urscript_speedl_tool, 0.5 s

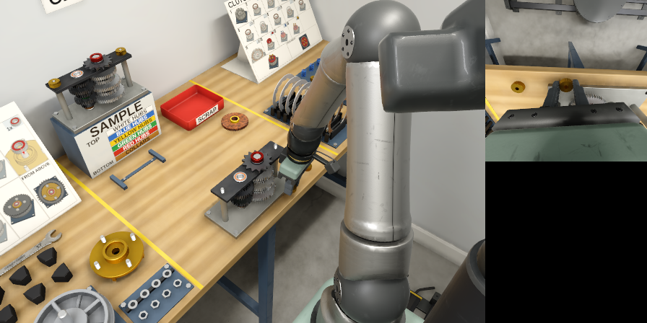R 103 781 705, -10 99 7, -56 0 -83, 26. Base. Camera 816, -2 70 72, 100 3 0

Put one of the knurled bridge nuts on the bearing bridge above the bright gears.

speedl(in_tool([-0.021, -0.008, -0.128, -0.23, 0.00, -1.88]), a=5)
rq_move(219)
set_base([0.000, 0.000, 0.000])
